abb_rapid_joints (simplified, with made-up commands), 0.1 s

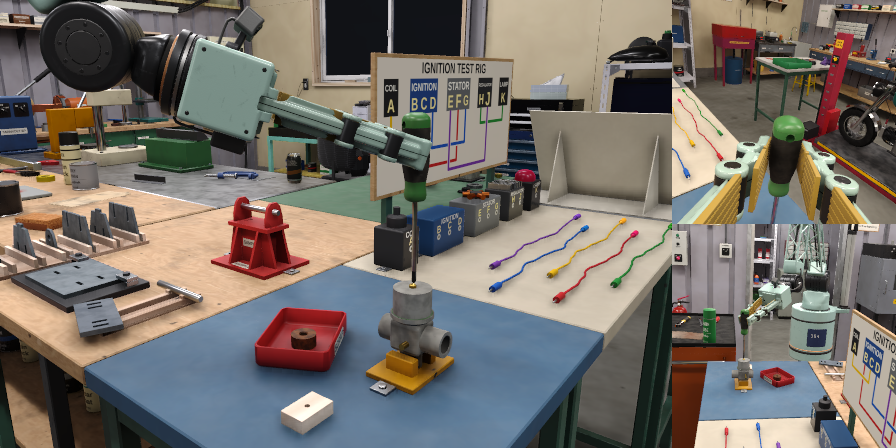R joints 27 37 127 -163 55 -5, 801 -481 284, 70 -63 -33, -67 -75 0, 32. Torso joints 163. Camera 273 -836 359, 73 63 -25, 65 -76 -1
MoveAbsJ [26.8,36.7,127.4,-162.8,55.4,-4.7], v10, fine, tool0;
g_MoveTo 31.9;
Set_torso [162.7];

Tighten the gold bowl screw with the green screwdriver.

MoveAbsJ [26.8,37.3,127.5,-162.9,56.2,-4.5], v40, fine, tool0;
g_MoveTo 0.2;
